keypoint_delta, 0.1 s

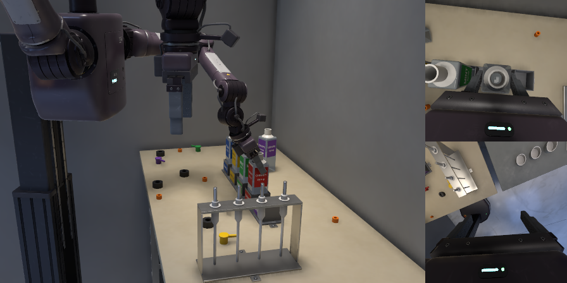R -55 185 740, 0 100 0, -8 0 -100, 110. L 158 494 1318, 48 87 12, 23 0 -97, 59. Base. Camera 634, 0 29 96, 100 -1 0

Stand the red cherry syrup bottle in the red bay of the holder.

R500500500 L500502500498500506501501494 B500500500
